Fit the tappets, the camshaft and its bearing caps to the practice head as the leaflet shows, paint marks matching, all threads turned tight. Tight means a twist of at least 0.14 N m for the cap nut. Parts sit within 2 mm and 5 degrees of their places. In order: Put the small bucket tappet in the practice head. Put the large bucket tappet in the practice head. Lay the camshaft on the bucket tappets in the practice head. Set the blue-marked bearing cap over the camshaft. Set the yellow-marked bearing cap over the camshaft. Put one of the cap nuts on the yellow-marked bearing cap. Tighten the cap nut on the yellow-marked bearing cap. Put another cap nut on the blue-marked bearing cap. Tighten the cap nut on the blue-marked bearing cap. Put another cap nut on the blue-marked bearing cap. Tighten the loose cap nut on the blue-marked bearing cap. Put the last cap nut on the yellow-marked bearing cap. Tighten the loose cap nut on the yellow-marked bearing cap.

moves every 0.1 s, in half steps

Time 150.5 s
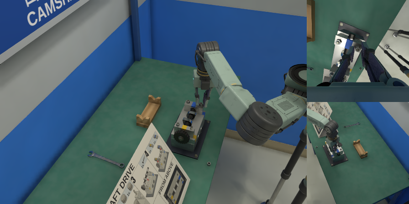C541 R545696476499600500600500509019e568638389

R499500498500386500500e502498499
R500500500500384500500e498506497
R500500500500384500500e503492501
R500500500502386499500e503498498
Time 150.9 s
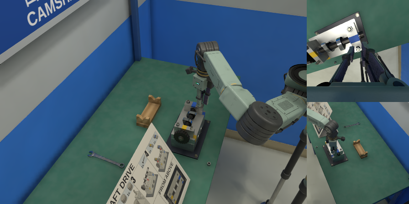C541 R545696476500600500560500580019e568638389

R502500499500382500500e501502497
R500500500500382500500e498502501
R500500500500384500500e497506499
R500500500500386500500e502498499
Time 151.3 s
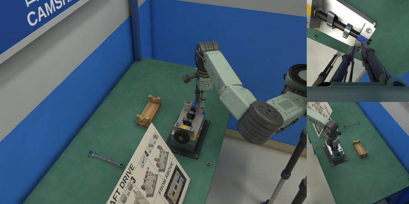C541 R545696476500600500478500598019e568638388

R500500500500386500500e500500500
R500500500500386500500e503492501
R501500502502402499500
R500500500502422499481e509484499
